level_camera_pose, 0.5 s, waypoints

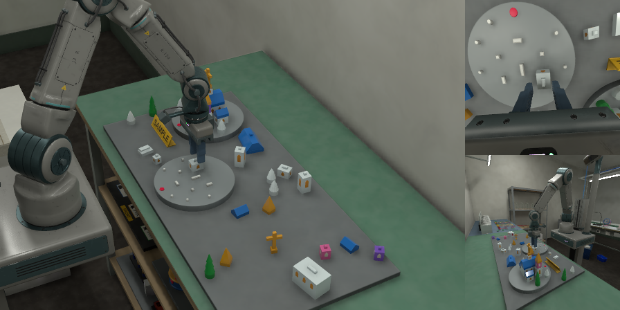R -97 1150 1507, 0 100 0, -47 0 88, 34. Base. Camera 2052, 0 61 79, 100 0 0
R476788627500600500453500588034 B500500500

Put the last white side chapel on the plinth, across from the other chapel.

R500781626500600500434500575057
